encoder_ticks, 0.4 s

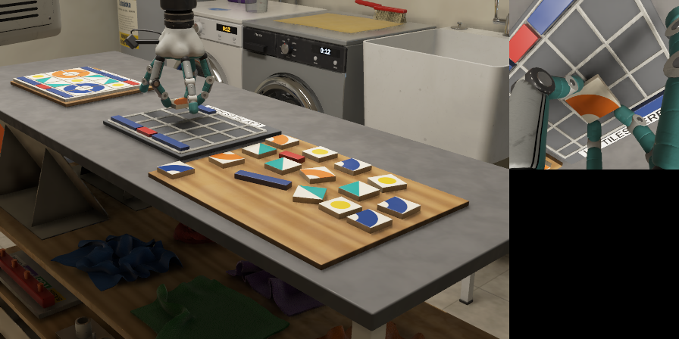R joints -8 57 88 0 35 29, 639 80 64, 0 0 -100, 93 -36 0, 50, tips 0 -33 147, 102 -33 138, 19 27 147, -19 27 147, -102 -33 138. Torso joints 868. Base. Camera -452 -782 436, 79 49 -36, 53 -85 1
1959,2698,3044,2045,2451,2382,50,0,-33,147,102,-33,138,19,27,147,-19,27,147,-102,-33,138,868,0,0,2048

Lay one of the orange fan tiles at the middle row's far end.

1896,2736,2981,2054,2469,2406,35,0,-29,146,102,-33,138,19,24,146,-19,24,146,-102,-33,138,868,0,0,2048
